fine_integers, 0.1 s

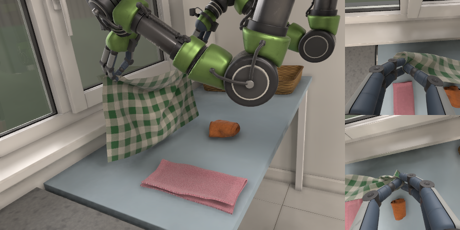R 529 -153 1088, 56 -3 -83, -11 -99 -3, 0, tips 0 -10 145, 12 1 147, -12 1 145. L 575 238 1086, 55 -5 -83, -15 -99 -4, 0, tips 0 11 144, 12 -2 146, -12 0 146. Base. Camera 12 787 1231, 54 -77 -35, -84 -53 -12
52928,-15302,108755,-29984,1759,-9153,0,0,-993,14455,1151,100,14652,-1152,133,14549,57545,23779,108648,29966,-2382,9066,0,0,1062,14434,1151,-206,14576,-1151,-38,14630,0,0,0

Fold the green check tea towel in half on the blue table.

51972,-18099,111276,-29682,2345,-10133,0,0,695,13625,1152,-1327,13920,-1151,-987,13957,58210,21656,111199,29610,-2495,10012,0,0,-706,13534,1152,1106,13884,-1151,1421,13823,14,-2,-4
